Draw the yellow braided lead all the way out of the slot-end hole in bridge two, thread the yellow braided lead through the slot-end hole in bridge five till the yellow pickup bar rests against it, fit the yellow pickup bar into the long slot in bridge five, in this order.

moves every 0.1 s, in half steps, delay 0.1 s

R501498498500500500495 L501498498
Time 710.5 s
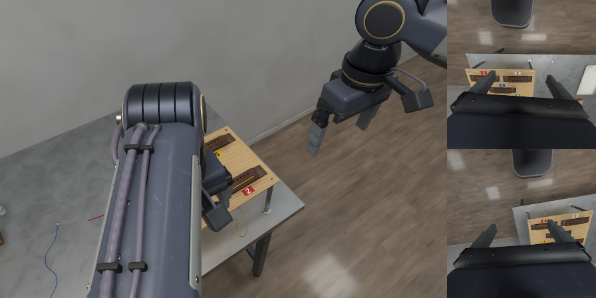C550 R554597337500600500413500451110e617551293 L488607302500600500413500451110e492550224

R496504498500506500500 L504504500499496497500
R488514502497514501487 L510510502499488493494
R478526506495522502500 L516520504499478487500
R471534507493530501491 L519526506501472483490
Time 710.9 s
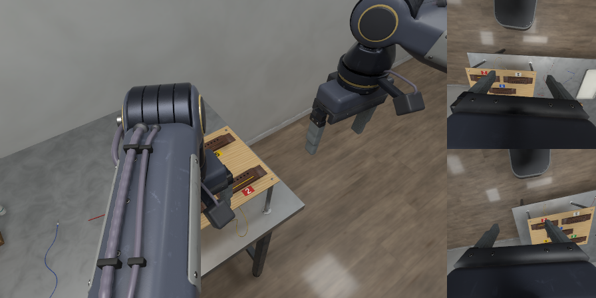C550 R552599338500600499410499457097e616551293 L489608303504600499416503446110e492550225

R468538508493536501500 L523528507500468480500
R466538510493538501492 L525528508500466480496
R466540510493538501500 L525528508498466478500
R466540509495536502492 L523528507498468478496
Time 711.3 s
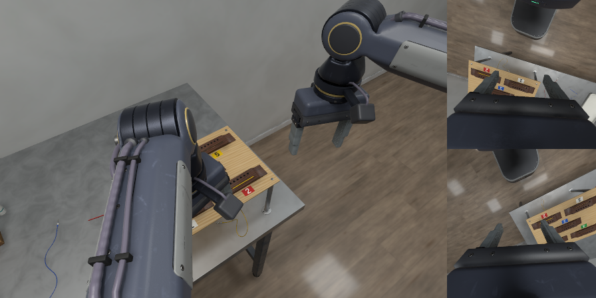C550 R545607340498600493402497481082e610552298 L494615305517599501432513428096e491551226

R466540510494536504500 L522528509500466480500
R466538510492536503492 L524528510500466480496
R467538512492538503500 L524528510500466480500
R465540511493538501492 L524528510498466478496
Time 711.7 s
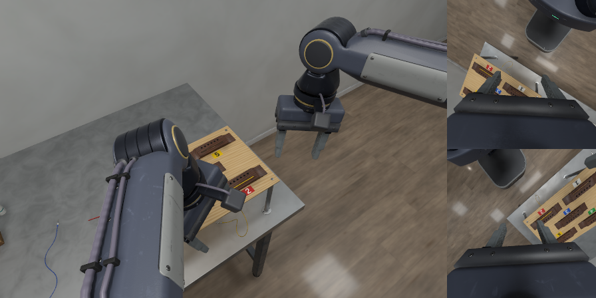C550 R537616342494599489400495508066e605554302 L498621307531595506454521414088e491551227

R466538510495536502500 L524526510500468478500
R464540509495538502492 L521528511500468480496
R465538511492538503500 L521528511500466480500
R465538511492536503492 L521526511498466480496
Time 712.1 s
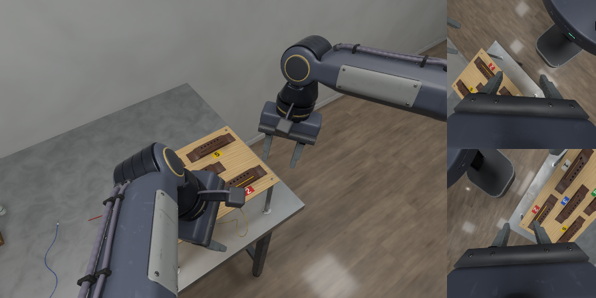C550 R530624345490599487406495535050e599556305 L503627310542589514479525406080e490551227

R467540512492536503500 L521526511500466478500
R465540511495538502492 L521528511500466478496
R465538511495538502500 L521526511500468480500
R465538511493536501492 L521526511498468480496
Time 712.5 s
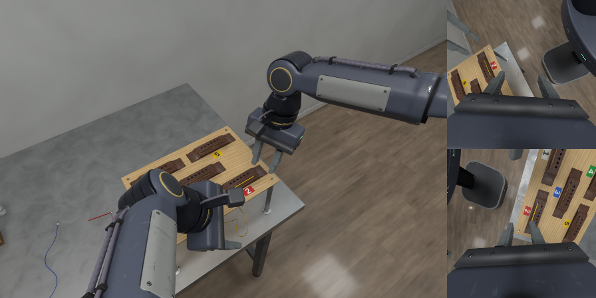C550 R522633348485598485419496559034e593559309 L507633312551582525507526404072e489552227

R465540511492536503500 L521526513498466480500
R465540511492538503496 L521528513500466480496
R470532509495532502500 L521526513500466480500
R478522506497522501500 L519526512500468480496
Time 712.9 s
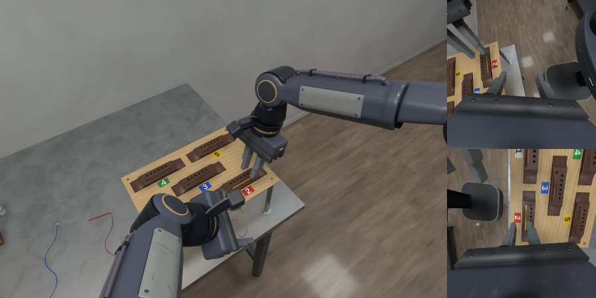C550 R515641350479596484438500578022e587563312 L511639315555575537533522408064e488552228

R488514504499514502500 L519526512500466478500
L519528512500466478496
L519526512500466480500
R501498498 L519526512500468480496
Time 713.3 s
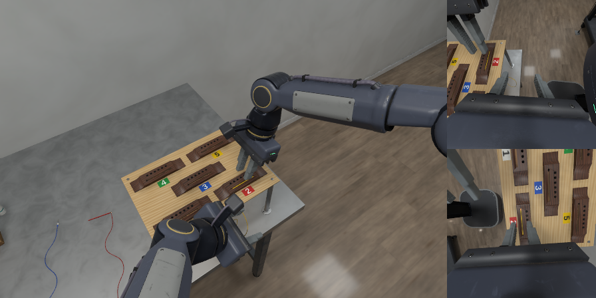C550 R512644351477596485444500583022e584564313 L515645318555567550557514419056e485554230

R501498498500500500500 L519526512500468480500
L517526511500468480500
L515530511503472477500
L511532509510482476500
